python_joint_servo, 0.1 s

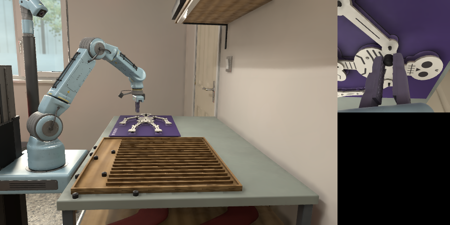R joints -41 30 8 91 -24 70 16, 428 386 922, 0 0 -100, -26 97 0, 13. Torso joints 405. Base. Camera 495 -1087 1173, 8 98 -18, 100 -7 2
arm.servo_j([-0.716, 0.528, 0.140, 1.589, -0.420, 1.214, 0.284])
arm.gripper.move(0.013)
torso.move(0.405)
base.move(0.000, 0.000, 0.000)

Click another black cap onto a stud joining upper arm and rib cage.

arm.servo_j([-0.716, 0.530, 0.140, 1.599, -0.416, 1.200, 0.289])
arm.gripper.move(0.000)
